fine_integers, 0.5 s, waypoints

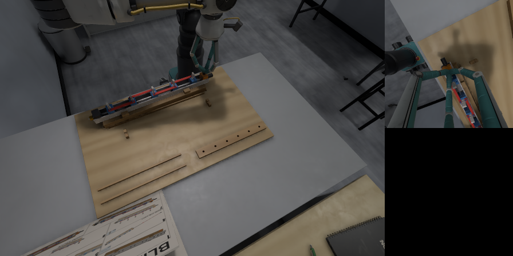R 396 -132 99, 1 0 -100, 59 -81 0, 0, tips 0 -5 199, 5 3 199, -4 3 198. Base. Camera 850 -419 607, -43 23 -87, 43 90 3
39579,-13158,9861,-29888,-9656,-91,0,0,-527,19884,539,299,19919,-402,326,19821,0,0,0

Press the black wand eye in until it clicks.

39608,-13156,8586,-29889,-9688,-58,0,0,-170,19761,-52,-44,19685,146,-70,19715,-27,-3,0
